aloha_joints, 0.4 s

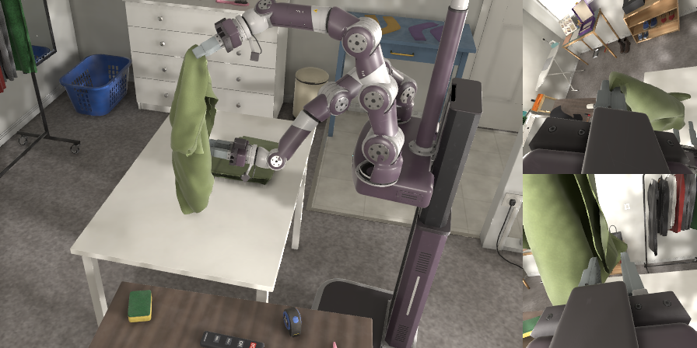R joints -46 52 55 32 38 -63 -24, 608 193 312, 97 20 12, 21 -98 -1, 35. L joints -6 15 -2 81 -58 48 20, 600 273 673, 71 55 -44, 14 -72 -68, 4. Torso joints 808. Base. Camera 26 1530 1264, 23 -77 -59, -95 -31 3
[-0.108, 0.261, -0.043, 1.410, -1.008, 0.834, 0.353, 0.05, -0.795, 0.906, 0.961, 0.562, 0.665, -1.104, -0.412, 0.37, 0.808, 0.000, 0.000, 0.000]

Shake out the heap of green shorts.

[-0.109, 0.259, -0.042, 1.412, -1.014, 0.833, 0.361, 0.04, -0.782, 1.001, 0.852, 0.508, 0.715, -1.054, -0.480, 0.37, 0.808, 0.000, 0.000, 0.000]
